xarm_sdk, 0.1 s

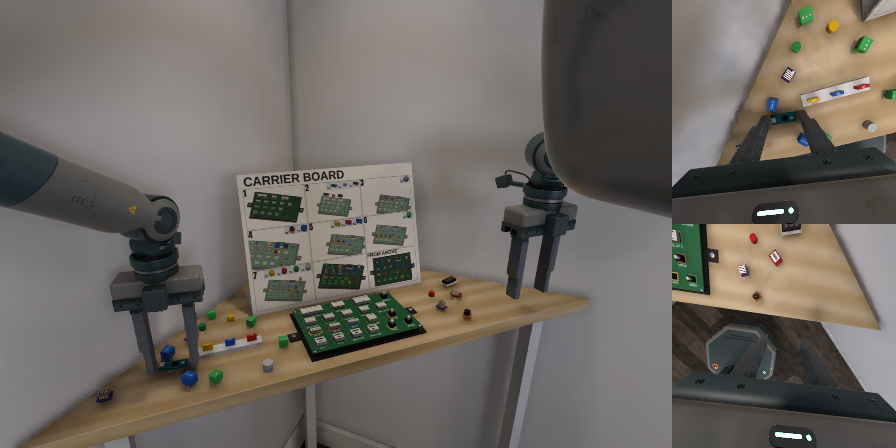R 444 -286 96, 0 0 -100, 1 -100 0, 60. L 569 364 20, -1 0 -100, -13 -99 0, 58. Base. Camera -30 287 449, 89 -33 -32, -35 -94 0
right.set_servo_cartesian([444.1, -285.6, 96.0, 179.8, 0.1, 0.3])
right.set_gripper_position(397)
left.set_servo_cartesian([568.6, 364.5, 19.6, 179.9, 0.3, -7.2])
left.set_gripper_position(385)
base.move(0.0, 0.0, 0.0)

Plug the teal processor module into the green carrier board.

right.set_servo_cartesian([444.0, -285.4, 96.1, 179.8, 0.1, 0.3])
left.set_servo_cartesian([568.6, 364.0, 18.4, 180.2, -0.1, -7.2])
left.set_gripper_position(120)
